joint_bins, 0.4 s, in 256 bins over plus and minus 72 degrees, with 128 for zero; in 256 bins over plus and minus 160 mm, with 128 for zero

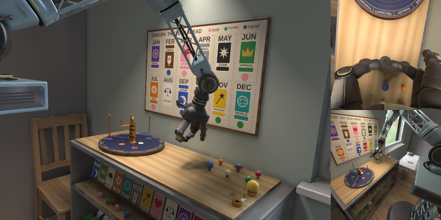R joints 26 54 -3 91 30 46 -47, 718 -243 1000, 5 34 -94, 100 -6 3, 22, tips 0 -25 158, 30 103 172, 0 20 161, -30 103 172. Torso joints 717. Camera -181 -782 1301, 80 58 -16, 59 -80 5

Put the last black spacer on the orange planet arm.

116 118 130 145 142 112 149 12 128 128 128 128 123 130 128 128 128 128 125 129 128
